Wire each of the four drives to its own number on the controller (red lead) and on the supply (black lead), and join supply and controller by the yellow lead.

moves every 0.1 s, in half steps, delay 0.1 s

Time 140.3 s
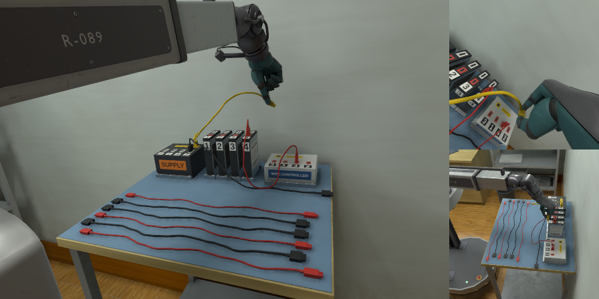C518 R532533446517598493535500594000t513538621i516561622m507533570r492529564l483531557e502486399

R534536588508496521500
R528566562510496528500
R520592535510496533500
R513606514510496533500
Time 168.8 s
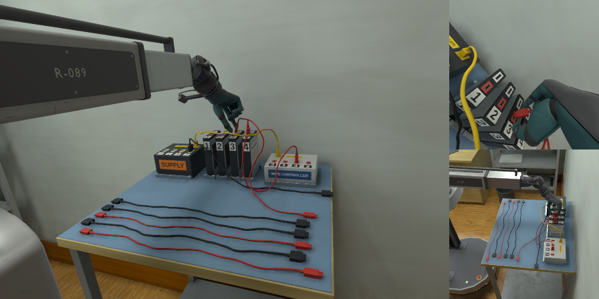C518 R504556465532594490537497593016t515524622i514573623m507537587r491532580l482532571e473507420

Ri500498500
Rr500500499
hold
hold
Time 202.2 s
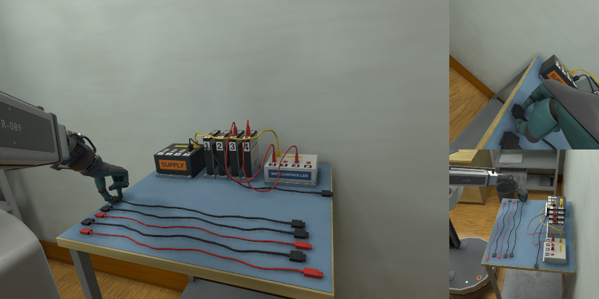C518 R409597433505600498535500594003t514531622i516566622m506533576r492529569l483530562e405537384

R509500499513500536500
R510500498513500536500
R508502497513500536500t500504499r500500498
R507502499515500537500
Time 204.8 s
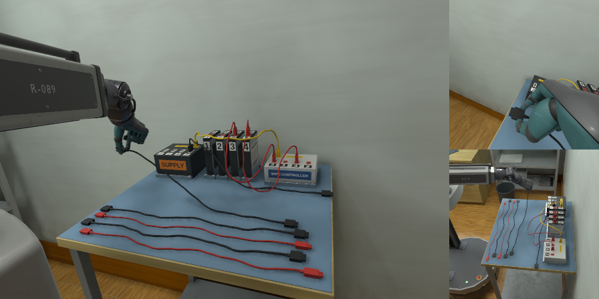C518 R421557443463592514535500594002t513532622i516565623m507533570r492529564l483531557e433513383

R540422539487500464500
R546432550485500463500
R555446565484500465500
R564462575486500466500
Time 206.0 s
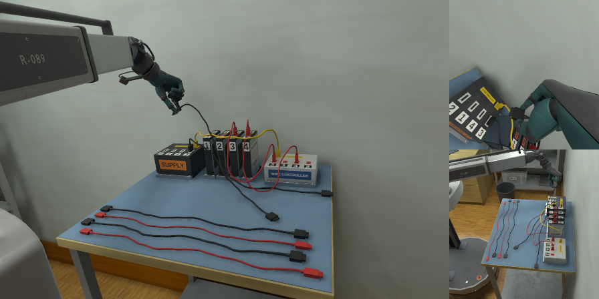C518 R457543481541590484536500593002t513532622i516565623m507533570r492529564l483531557e430496437

R497584503485500463500
R496584500486500466500
R496582500486498466500
R497574501487500468500
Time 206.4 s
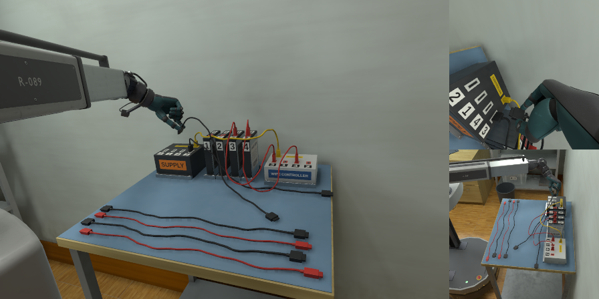C518 R457558482561576476536500593002t513532622i516565623m507533570r492529564l483531557e422512441

R499556502491500476500
R500538500494500484500
R500520500497500492500
R500506500
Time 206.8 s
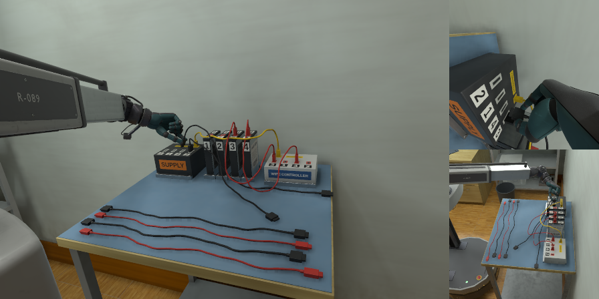C518 R457569482573563472536500593002t513532622i516565623m507533570r492529564l483531557e415529444

hold
hold
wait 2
R497502501502498501500
R493506501506494502500t504520492
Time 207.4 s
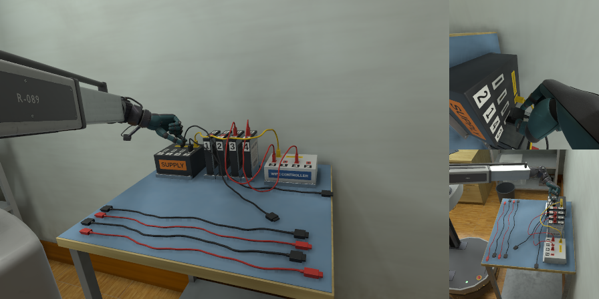C518 R457569482573563472536500593002t513532622i516565623m507533570r492529564l483531557e415530444

R491506501507494503500
R492506499507494503500
R497506501
R504506500
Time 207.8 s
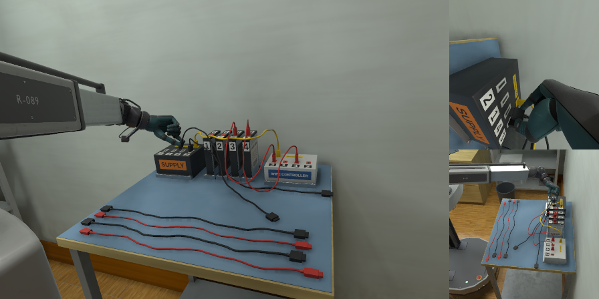C518 R455570482573565478532496595002t515532622i516565623m507533570r492529564l483531557e414531441

R511506500
R513506499
R513506499
R512508497
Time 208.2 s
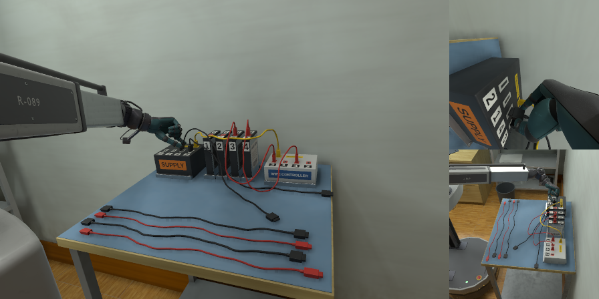C518 R456572482573565479532496595002t515532622i516565623m507533570r492529564l483531557e415532441

R510506498
hold
Rt502519493
hold
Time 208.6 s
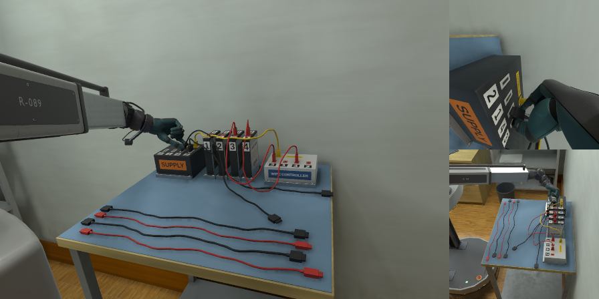C518 R458573482573565479532496595002t514532622i516565623m507533570r492529564l483531557e417533441

hold
hold
hold
hold
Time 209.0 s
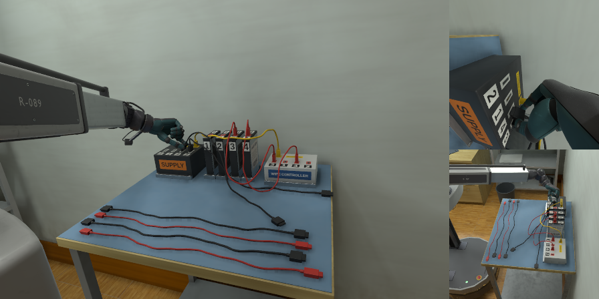C518 R458573482573565479532496595002t514531622i516565623m507533570r492529564l483531557e417533441

hold
R499498502507504514500
R495496502515508526500
R495494502519508532500
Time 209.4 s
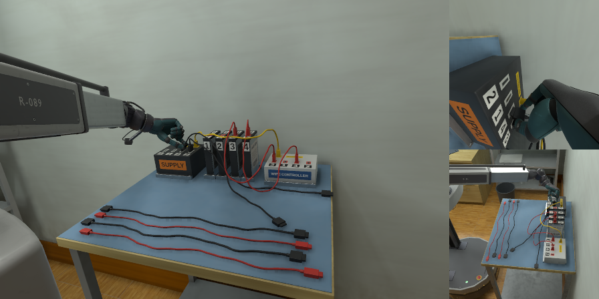C518 R457573482567571480534494594002t514531622i516565623m507533570r492529564l483531557e418530440

R496496500519506532500
R496498500519504532500
R497496501519504532500
R500498500517502531500
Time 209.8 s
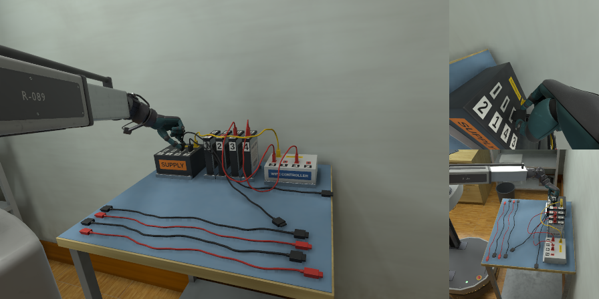C518 R455573482550585487540491591002t512532622i516564623m507533570r492529564l483531557e423526437

R503500499514500528500
R505500498505498513500t506524491i503478494
R504500500498496495500
R502502501497496492500
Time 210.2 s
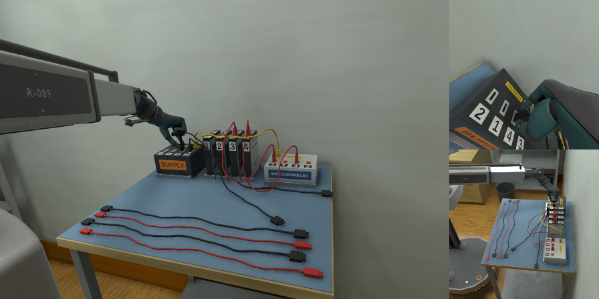C518 R455572482534594495542489590002t512532622i516564623m507533570r492529564l483531557e429523433

hold
hold
hold
hold
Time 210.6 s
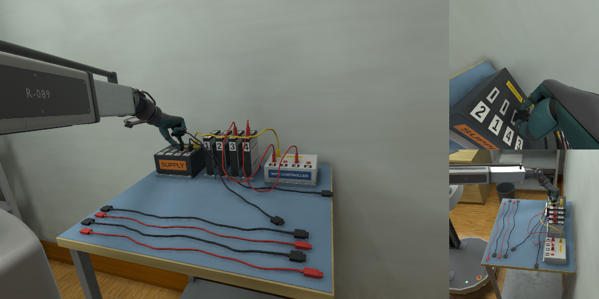C518 R455572482538593495540489591002t513531622i517563623m507533570r492529564l483531557e428524433

hold
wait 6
R504504500497504501500t507538482i505466486m500500501r499500499
R504508500496508500500t511550466i509452471
R504512502498508499500t512551465i510451470
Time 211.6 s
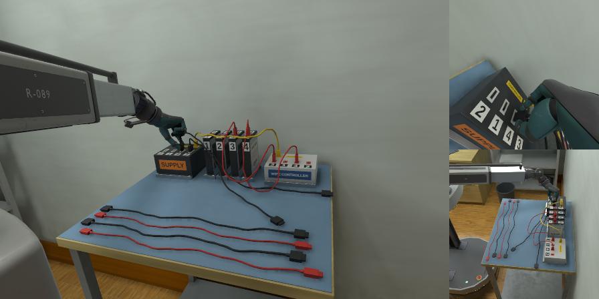C518 R455573482537593493541490591002t512531622i517563622m507533570r492529564l483531557e428524434

R502516501503506499500i511450469m500500499
R502520501504506500500t514548467
R506524502504506500500
R507524503
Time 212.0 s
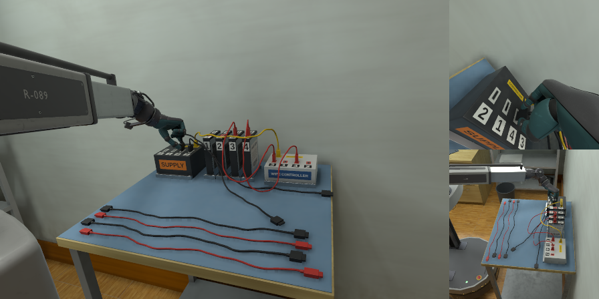C518 R454574482538592493546488588000t509537620i515567623m507533570r492529564l483531557e426526435

R507524503
R507520503500500500500
hold
hold
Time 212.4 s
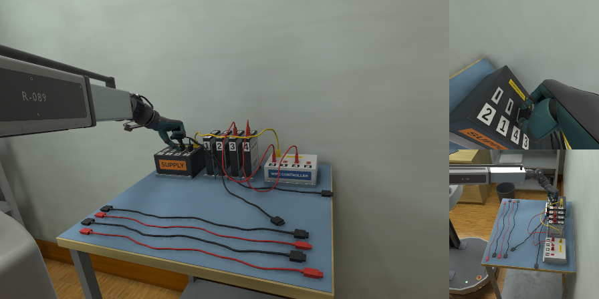C518 R454575482538592493547487587000t509537620i515567623m507533570r492529564l483531557e425527435

hold
R509514504495496502500t514545470i511448471
R511506505492490503500t511534481i508457481m500500503r500500502l500500502
R512502503491490505500t508509496i503483496m500501505r500500503l500501508
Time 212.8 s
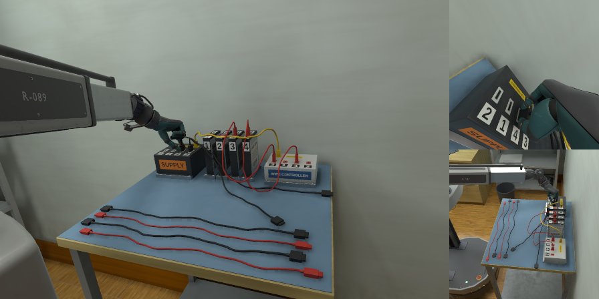C518 R454575482538592492545489588000t509536620i515567623m507533570r492529564l483531557e426527435

R510498502494494504500t506490501i500503500m499503514r499501508l500501509
R508490501498494506500t504488501i499506500m499502509r499501507l500501511
R506482501499494508500t504489501i499508500r499501506
R507476499498492514500i499505500m500501503r500501505
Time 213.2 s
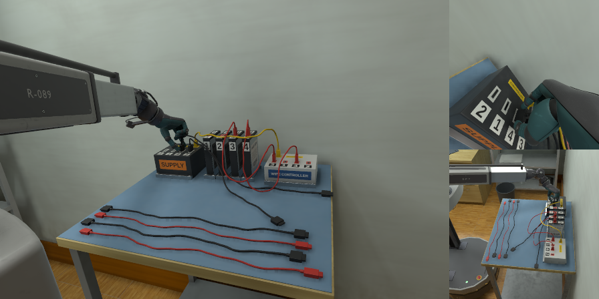C518 R455574482535593491541493591011t515526622i515570623m506535582r491530573l482531567e429524435

R507474499498492519500t500498500i500501500m500501503r500501504
R507476499499492517500t499501500m500501503
R504484500501494513500m500501503
R504490500501496509500l500501501
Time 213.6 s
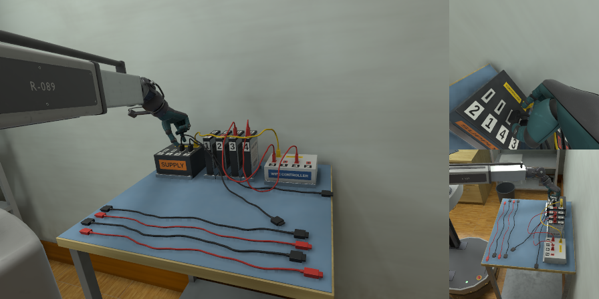C518 R456568482523597492536499593016t515522622i515572623m506536585r491531578l482532570e436516434

hold
hold
hold
R484470506t500502500
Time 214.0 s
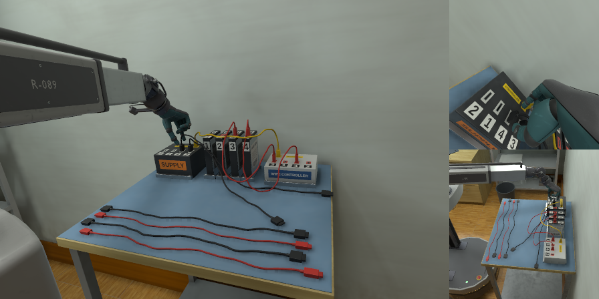C518 R456568482522597492535500594016t515523622i515572623m506536586r491531579l481532571e437516434

R466438509499500497500t500505499i500498500r500500499l501500500
R455428487498500495500t502519495i502483497m500499497r500499497l501500498
R451432457497500492500t500501500i499500500m500500501r500500499l501500500
R454446430497500492500t500502500i500499500m500500501
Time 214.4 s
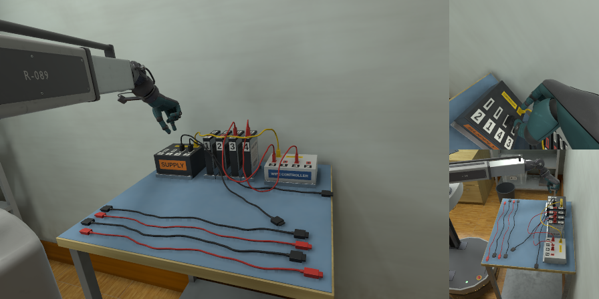C518 R448555480525597492535499594001t516533620i516563622m506536585r491531577l482532569e431507433

R456458414497500492500t499491502i499507501
R457464408495500491500
R455470407495500491500
R451480407494500489500
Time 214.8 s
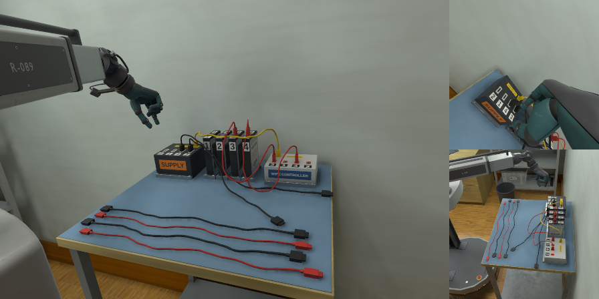C518 R438546462531594490535499594011t515526621i515569623m506536587r491531578l482532570e419498417

R445494409493502486500
R438516415491502481500
R434534420490500478500
R432544425488500477500
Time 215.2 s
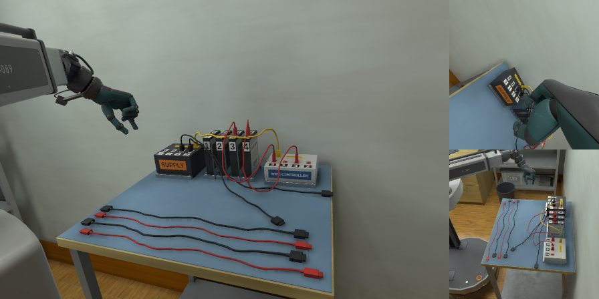C518 R425546442543589485535499594012t515525622i515569623m506536587r491531578l482532570e405499399

R432552430489500476500
R434562437489500476500
R437572445489502476500
R444586459487502475500
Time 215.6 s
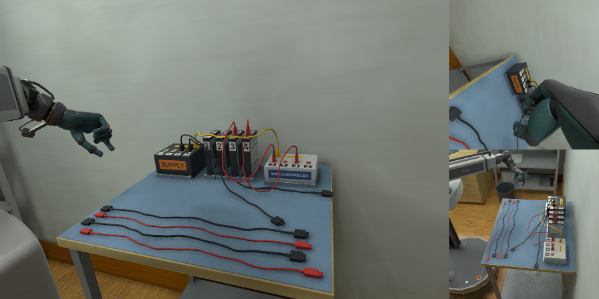C518 R410557426559578479535499594012t515525622i515569623m506536587r491531578l482532570e387511388

R454596476489500476500
R468602497490500478500
R481602514492500483500
R488584517494502489500
